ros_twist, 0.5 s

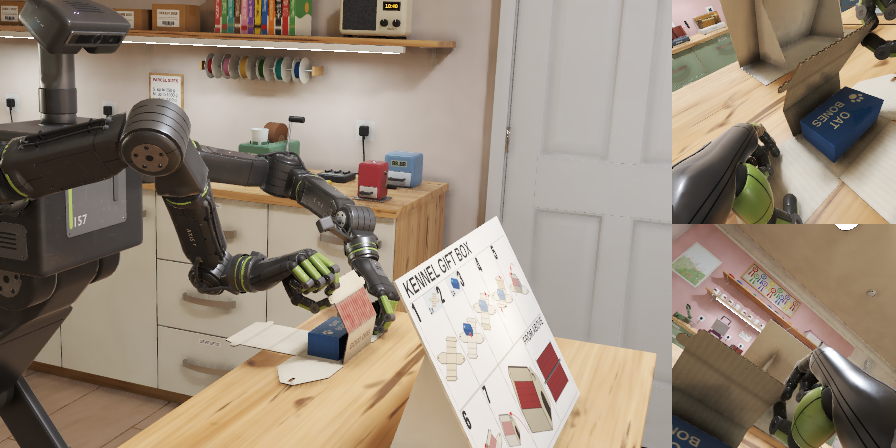R 553 19 113, 83 0 -55, 55 0 83, 0, tips 19 32 110, 21 47 100, 6 44 67, -10 41 59, -22 40 54. L 530 196 0, -14 -35 -93, -94 35 1, 31, tips 16 -15 107, 16 -80 108, 6 -44 74, -10 -40 66, -21 -39 59. Base. Camera 1065 -1198 529, -38 90 -22, 92 40 3

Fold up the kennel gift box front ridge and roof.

right_twist: {linear: {x: -0.037, y: 0.001, z: -0.018}, angular: {x: 0.00, y: 0.00, z: 0.00}}
right_gripper: {position: 0.000}
right_thumb: {thumb_x: 0.000, thumb_y: 0.000, thumb_z: 0.000}
right_index: {index_x: 0.000, index_y: 0.000, index_z: 0.000}
right_middle: {middle_x: 0.000, middle_y: 0.000, middle_z: 0.003}
right_ring: {ring_x: 0.000, ring_y: 0.001, ring_z: 0.004}
right_little: {little_x: 0.001, little_y: 0.001, little_z: 0.002}
left_twist: {linear: {x: 0.000, y: 0.000, z: 0.000}, angular: {x: 0.00, y: 0.00, z: 0.00}}
left_gripper: {position: 0.033}
left_thumb: {thumb_x: -0.003, thumb_y: 0.001, thumb_z: 0.002}
left_index: {index_x: 0.000, index_y: 0.002, index_z: 0.000}
left_middle: {middle_x: 0.000, middle_y: 0.000, middle_z: 0.000}
left_ring: {ring_x: 0.000, ring_y: 0.000, ring_z: 0.000}
left_little: {little_x: 0.000, little_y: 0.000, little_z: 0.000}
cmd_vel: {linear: {x: 0.000, y: 0.000}, angular: {z: 0.000}}
